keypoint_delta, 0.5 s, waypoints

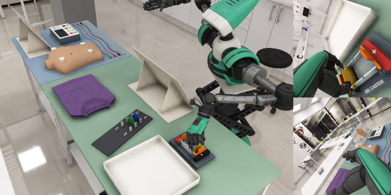R 40 537 1521, -59 24 -77, -80 -2 60, 96, tips 15 -12 123, 21 106 124, 4 106 125, -13 107 122, -28 104 102. L 238 920 806, 24 91 -34, 83 -1 56, 30, tips 15 -16 124, 15 -78 126, 6 -44 74, -10 -42 65, -21 -39 59. Base. Camera 987, 0 62 78, 100 -1 0

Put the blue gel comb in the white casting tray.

R500500500 L478407527489504498479508514t500500500i500500500m500500500r500501501l500500500 B500500500
